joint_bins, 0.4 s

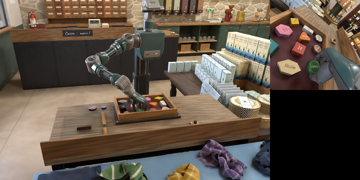R joints 54 58 -64 89 102 -61 -57, 524 -211 41, 1 0 -100, 25 97 1, 26, tips 11 19 124, 17 74 125, 6 45 63, -10 43 56, -22 42 51. Torso joints 744. Base. Camera 1646 -576 699, -88 26 -40, 28 96 1

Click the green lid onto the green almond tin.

131 131 130 134 128 124 134 30 129 128 128 128 128 128 128 128 128 128 128 128 128 128 128 128 128 128 128
